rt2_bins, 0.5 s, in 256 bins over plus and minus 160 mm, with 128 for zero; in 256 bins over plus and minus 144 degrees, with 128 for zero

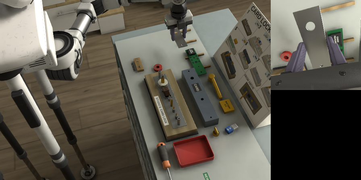R 743 201 961, -1 0 -100, 100 0 -1, 41. Base. Camera 374 -912 2013, 8 64 -77, 97 -24 -10

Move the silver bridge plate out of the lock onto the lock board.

0 163 189 96 128 128 128 179 128 128 128
